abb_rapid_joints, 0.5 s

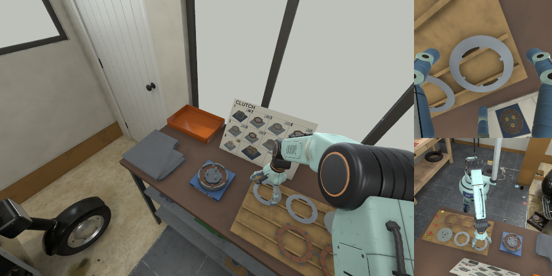R joints -26 52 81 -2 43 -7, 533 259 69, 1 1 -100, 83 55 1, 139, tips 0 -77 146, 67 38 147, -67 39 146. Torso joints 321. Base. Camera 36 256 776, 59 40 -70, 56 -83 0
MoveAbsJ [-25.5,52.5,80.9,-2.3,42.6,-6.5], vmax, fine, tool0;
g_MoveTo 138.7;
Set_thumb [0.0,-77.2,146.5];
Set_index [66.9,38.4,147.0];
Set_middle [-67.2,39.0,146.4];
Set_torso [320.9];
Set_base [0.0,0.0,0.0];

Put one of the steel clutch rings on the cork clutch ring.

MoveAbsJ [-24.9,53.7,80.5,-2.6,41.7,-6.8], vmax, fine, tool0;
g_MoveTo 138.9;
Set_thumb [0.0,-77.3,146.4];
Set_index [67.1,38.3,146.3];
Set_middle [-67.3,39.0,146.3];
Set_base [-0.1,-0.1,0.0];
